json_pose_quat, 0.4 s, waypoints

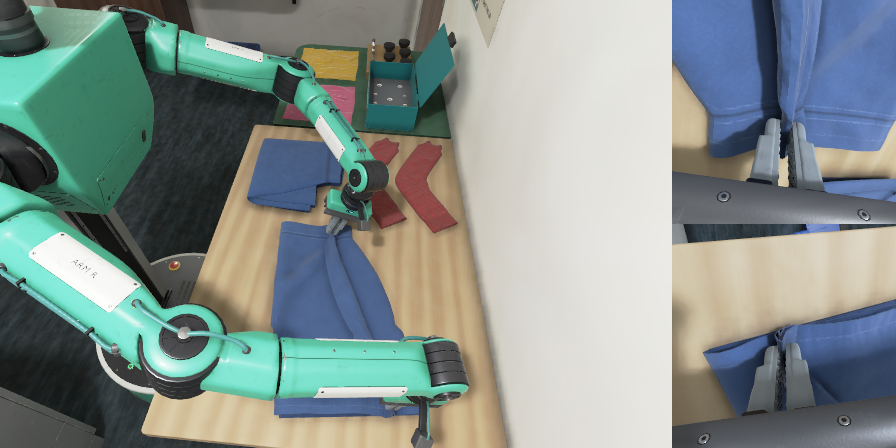R 746 -380 26, -20 -2 -98, -97 -10 21, 5. L 587 33 35, -37 -3 -93, -93 -8 37, 8. Base. Camera 630 -578 804, -4 63 -77, 100 9 3
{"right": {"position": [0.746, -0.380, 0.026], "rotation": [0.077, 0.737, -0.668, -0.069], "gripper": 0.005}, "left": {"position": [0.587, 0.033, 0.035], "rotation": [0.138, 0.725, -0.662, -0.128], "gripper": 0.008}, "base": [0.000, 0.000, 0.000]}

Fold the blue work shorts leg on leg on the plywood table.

{"right": {"position": [0.754, -0.379, 0.025], "rotation": [0.067, 0.740, -0.666, -0.060], "gripper": 0.022}, "left": {"position": [0.592, 0.033, 0.035], "rotation": [0.119, 0.732, -0.662, -0.108], "gripper": 0.025}}
